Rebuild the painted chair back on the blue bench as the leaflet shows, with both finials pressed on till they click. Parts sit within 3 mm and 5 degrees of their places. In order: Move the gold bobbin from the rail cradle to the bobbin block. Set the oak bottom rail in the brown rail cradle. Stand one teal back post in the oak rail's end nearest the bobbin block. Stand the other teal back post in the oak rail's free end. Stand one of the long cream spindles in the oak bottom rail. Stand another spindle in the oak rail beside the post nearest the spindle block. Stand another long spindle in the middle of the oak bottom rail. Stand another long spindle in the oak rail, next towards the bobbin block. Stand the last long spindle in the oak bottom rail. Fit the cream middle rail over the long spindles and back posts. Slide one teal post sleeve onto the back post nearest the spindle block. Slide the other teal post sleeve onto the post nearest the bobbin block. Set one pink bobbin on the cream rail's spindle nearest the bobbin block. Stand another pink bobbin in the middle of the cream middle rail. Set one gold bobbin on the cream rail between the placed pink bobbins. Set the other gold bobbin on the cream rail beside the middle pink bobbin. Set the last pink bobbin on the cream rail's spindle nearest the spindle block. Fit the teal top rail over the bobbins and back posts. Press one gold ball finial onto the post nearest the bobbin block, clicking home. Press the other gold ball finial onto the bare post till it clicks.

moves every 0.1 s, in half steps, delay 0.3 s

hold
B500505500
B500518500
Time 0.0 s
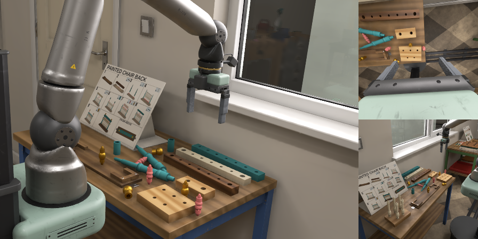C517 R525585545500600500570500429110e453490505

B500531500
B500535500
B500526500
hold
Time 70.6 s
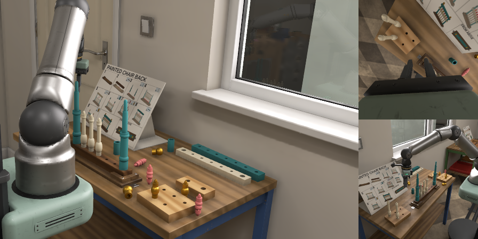C517 R401605663496599510600503505030e423521573

R426516541506472502500
R449516528504488500500
R473514513502496500500
R494510504
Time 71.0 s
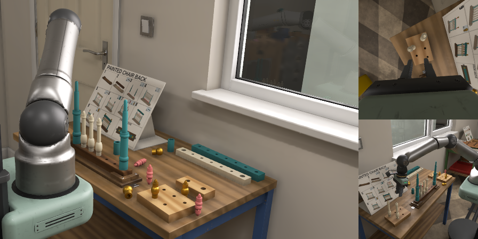C517 R380609676491598517590501544030e416534582

R500506502
hold
hold
hold
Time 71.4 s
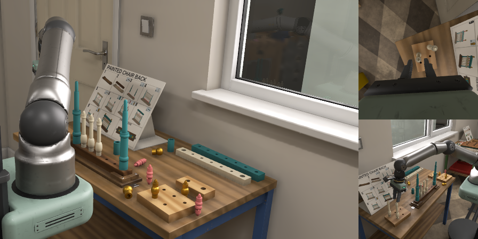C517 R373612680490598518587500550030e411541586

R500510500
R500522500
R500534500
R502540498
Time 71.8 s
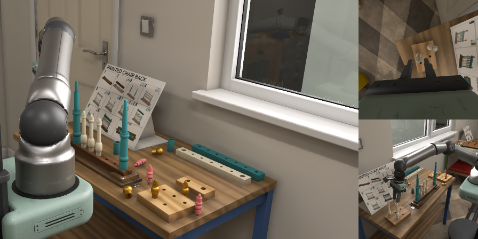C517 R373612680490598518587500550030e411541586

R500538498
R500528500
R500514500
R500504500500500500470
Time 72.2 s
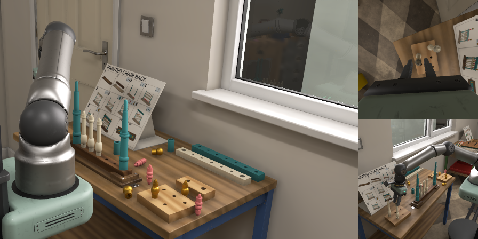C517 R373620680490598518587500550030e411543587

hold
hold
hold
hold
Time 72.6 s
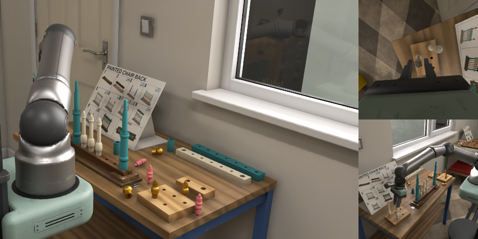C517 R373622680490598518587500550019e411544587

R500494500
R500486500
R500474500
R500466500
R502462492
